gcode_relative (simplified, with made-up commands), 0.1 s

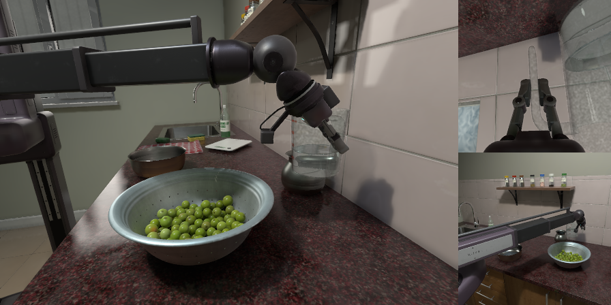R 653 829 186, 26 58 -77, -88 47 5, 9. Camera 931 472 293, -87 41 -27, 44 90 -4

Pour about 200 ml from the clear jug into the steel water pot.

G91 G1 X0.3 Y0.3 Z0.2 A0.0 B0.0 C0.0 S0.4
